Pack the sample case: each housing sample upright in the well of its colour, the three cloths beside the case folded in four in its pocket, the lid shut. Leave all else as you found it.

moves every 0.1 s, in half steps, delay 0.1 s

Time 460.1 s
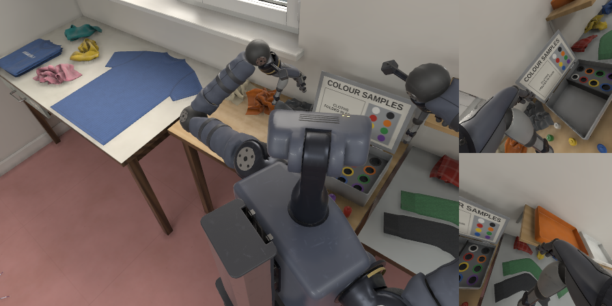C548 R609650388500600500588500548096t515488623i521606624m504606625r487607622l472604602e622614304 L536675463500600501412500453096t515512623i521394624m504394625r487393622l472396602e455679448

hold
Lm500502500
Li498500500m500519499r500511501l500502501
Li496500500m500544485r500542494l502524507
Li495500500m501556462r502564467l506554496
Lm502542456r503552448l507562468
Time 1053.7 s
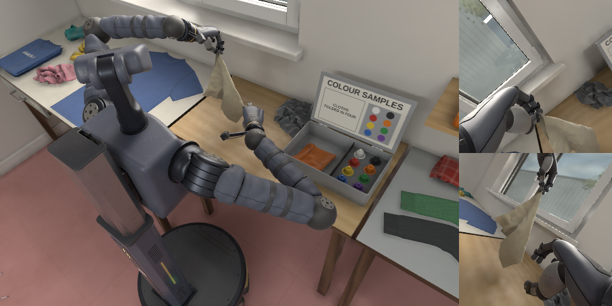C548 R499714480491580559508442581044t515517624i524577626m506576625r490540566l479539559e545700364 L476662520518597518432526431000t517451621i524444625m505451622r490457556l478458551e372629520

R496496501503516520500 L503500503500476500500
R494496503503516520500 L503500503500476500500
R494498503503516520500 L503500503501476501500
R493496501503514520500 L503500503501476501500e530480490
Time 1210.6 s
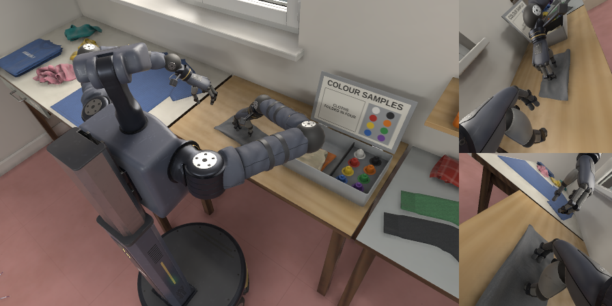C548 R494747498499600500428499570040t515520624i523576625m506575625r490540564l479539558e544676414 L453725527500600500400500509046t515484624i524423625m506423625r490459565l479461559e354654523

Rt501509498i500494499m500495499r500500497l501501498
Rt500501501i500497500m500498501l501501498
Rt499497501m500499501r500500497l500500498
Rt499496501m500500501
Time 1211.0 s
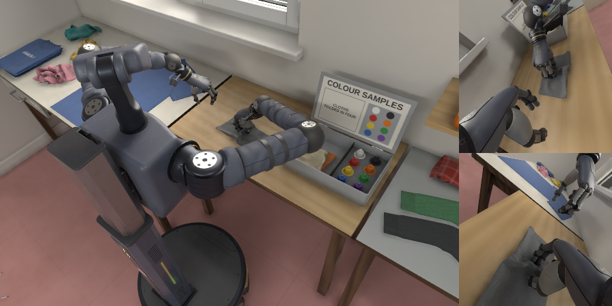C548 R494747498499600501428499570022t516532622i523570624m506569623r490540561l479540555e544676414 L453725528500600500400500509046t515484624i524423625m506423625r490459565l479461559e353654523

Rt499494502i501501501m500502501r500500501l501500501
Rt500490502i501504501m500504501r499500504l501499503
Rt500490502m500505501r500500504l500499505
Rt500490501i500504500
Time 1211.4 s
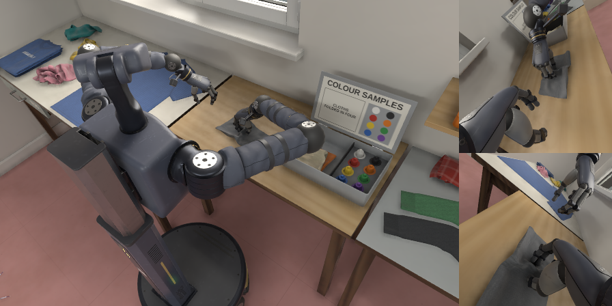C548 R494747498499600501429499570029t515527624i524571625m506571625r490540563l480539556e544676414 L453725527500600500400500509046t515484624i524423625m506423625r490459565l479461559e353654523

Rt500491501i500503500r500500502
Rt500491500i500503500r500500502l500500501
Ri500501500
Rt500498500i500498500m500499500
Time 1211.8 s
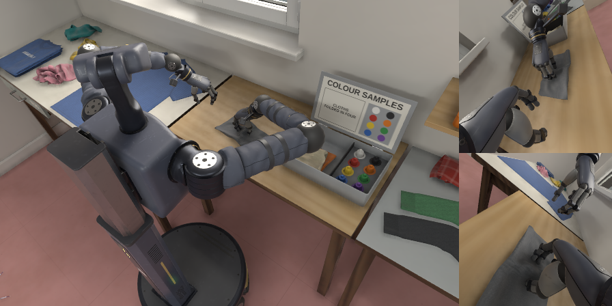C548 R494747498499600501429499570039t515520624i524575625m506574625r490540565l479539559e544676414 L453725527500600500400500509046t515484624i524423625m506423625r490459565l479461559e353654523

Rt500505500m500498500
Rt501514498i499494499m500494498r500501498l500501498
Rt501522495i499491498m500491497r500500497l501500497
Rt502521495i499491498m500491497l501500497
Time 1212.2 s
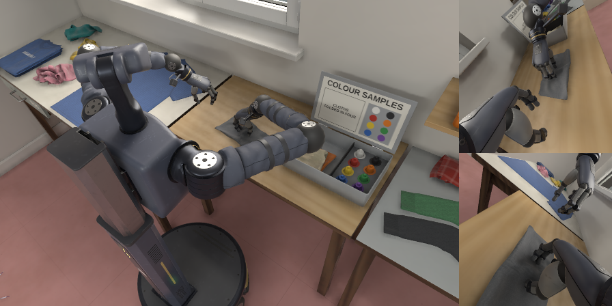C548 R494747498499600501429499570035t515522624i524572625m506572625r490540565l479539559e544676414 L453725527500600500400500509046t515484624i524423625m506423625r490459565l479461559e354654523

Ri500493499m500493499r500500497l501501497
Rt500502500i500497500m500498500r500500497l501500498
Rt499496502m500500501l500500498
Rt499494503i500500501m500501502r499500497l500500498
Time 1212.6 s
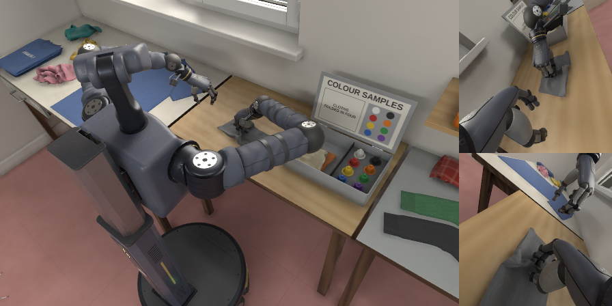C548 R494747498499600501429499570007t517541619i523564624m506562622r491540561l479540555e544676414 L453725528500600500400500509046t515484624i524423625m506423625r490459565l479461559e353654523

Rt499494503i500501501m500501502l500500498
Rt499495502l500501498
Rr500502499l500501500
Rt500497501i501501501r500501501l500501501
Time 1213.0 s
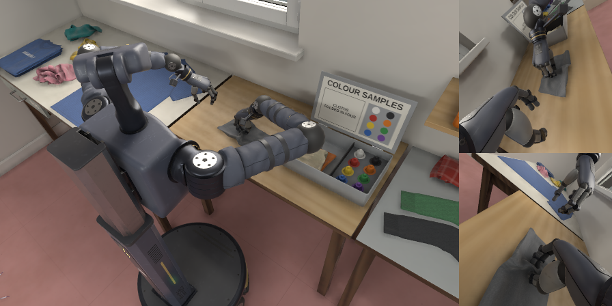C548 R494747498499600501429499570014t516535623i523564624m506563624r490541558l479540553e544676414 L453725527500600500400500509046t515484624i524423625m506423625r490459565l479461559e353654523

Rt500496501r500501502l500500502
Rm500501501r500500502
Rt500495501i500502501m500502501r500500502l500500502
Rt499494501i500503500m500503500r500500502l500500502
Rt499494501m500504500r500500502
Rt499494501i501504500r500500502l500500502
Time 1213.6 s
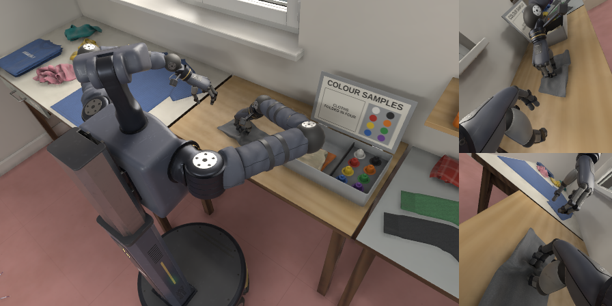C548 R494747498499600501429499570019t515531623i523564625m506565625r490541562l478540556e544676414 L453725527500600500400500509046t515484624i524423625m506423625r490459565l479461559e354654523

Rt500494501i501503501m500502501r500500502
Rt500500501i500501500r500499503l501499503
R501504499t501507498i499497499m500497499r500499501l501499501
Rt501515496i499493498m500493497r500500498l501500498
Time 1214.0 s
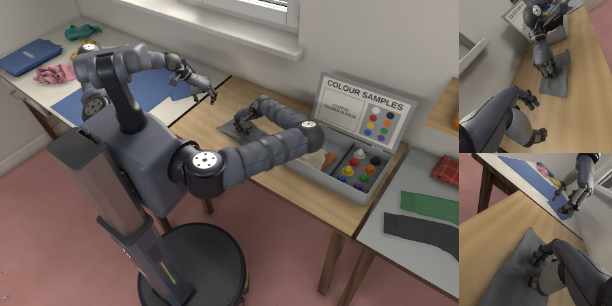C548 R494747498499600501429499570021t515530624i523566625m506567625r490540565l479540559e544676414 L453725527500600500400500509046t515484624i524423625m506423625r490459565l479461559e353654523

Rt502517495i499492498m500492497
Rt501513496i499493499m500494498r500500497
R500500497t501509497i499495499m500495499r500500497l500500498
Ri500495499l500500498
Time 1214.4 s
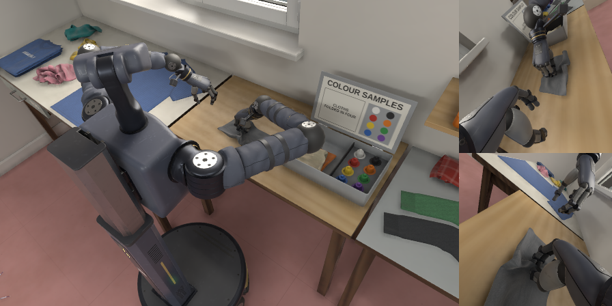C548 R494747498499600500429499570001t517544620i523560624m506560623r490541562l479540556e544676414 L453725528500600500400500509046t515484624i524423625m506423625r490459565l479461559e353654523

R501500499t501507498i500494499m499495499r500500497l500501498
Rt501508497r500501497l501501498
Rt500509497i499493498m499494498l500501498
R500500500i499493498m500494498r500501498l500501498
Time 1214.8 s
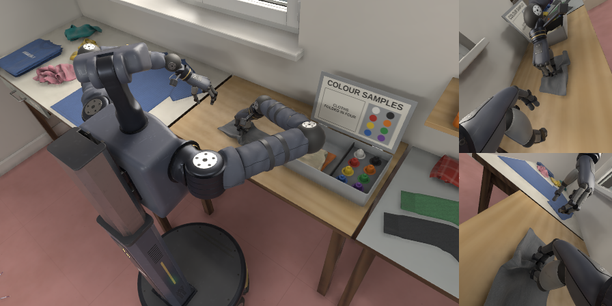C548 R494747498499600500429499570000t517544620i523559624m506559623r490541558l479541553e545676413 L453725528500600500400500509046t515484624i524423625m506423625r490459565l479461559e353654523

Rm500494498l500501498
Rt501510496i499492498r499501499
Rm500493498r499501499
Rt501511496
R500498500i499492497m500493497r500501499
R500494500t501512495i499491497
R500490500t500513495
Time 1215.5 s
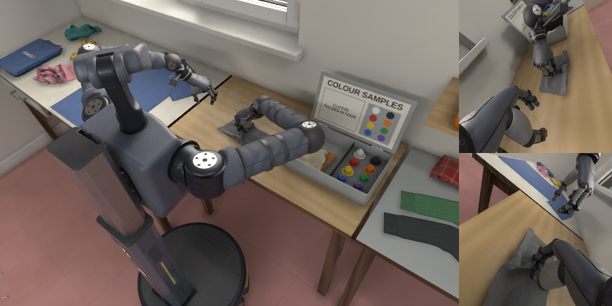C548 R494747498499600500428499570000t517544621i523559625m506557624r490542556l478542551e545676413 L453725527500600500400500509046t515484624i524423625m506423625r490459565l479461559e353654523

R500484500m499493497
R500480500
R500480500
R500480500e501482501
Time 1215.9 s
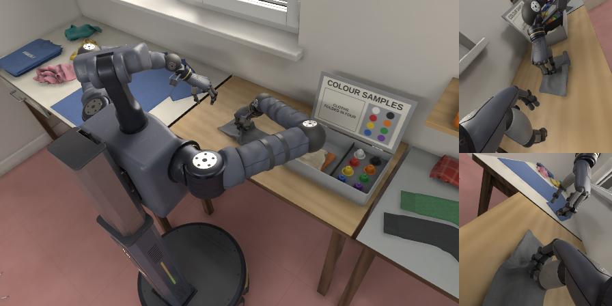C548 R494744498499600500428499570000t517544622i524559625m506557624r490543556l478542551e545674413 L453725528500600500400500509046t515484624i524423625m506423625r490459565l479461559e353654523

R500478500i498490497
R500478500
R500480500
R500480500t501514494m500492496
